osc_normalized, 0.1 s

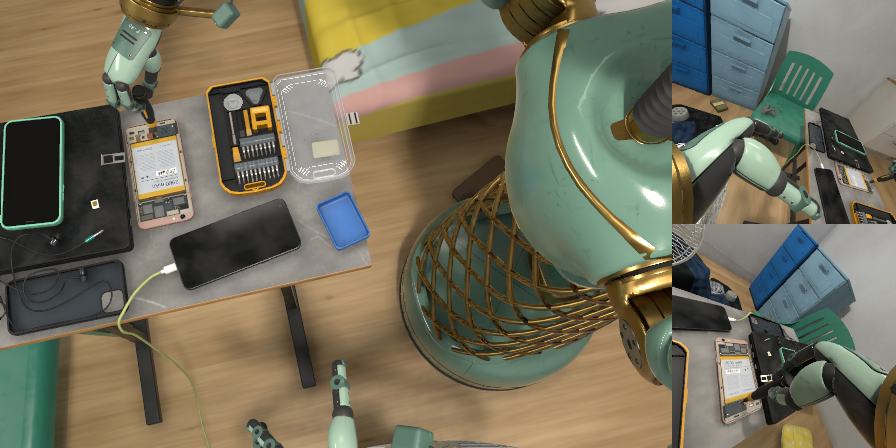R 543 -241 112, 10 3 -99, 79 61 10, 5, tips 13 30 104, 19 49 105, 5 47 105. L 425 165 212, 19 -87 -45, -88 -35 32, 81, tips 13 10 103, 18 -89 104, 3 -89 105. Camera 398 200 853, -7 -29 -95, -97 22 0

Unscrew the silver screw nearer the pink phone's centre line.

[0.004, -0.002, 0.000, -0.007, 0.002, 0.133, 1.00, 0.000, 0.000, 0.000, 0.000, 0.000, 0.000, 0.000, 0.000, 0.000, 0.000, 0.000, 0.000, 0.000, 0.000, 0.000, -1.00, 0.000, 0.000, 0.000, 0.000, 0.000, 0.000, 0.000, 0.000, 0.000]
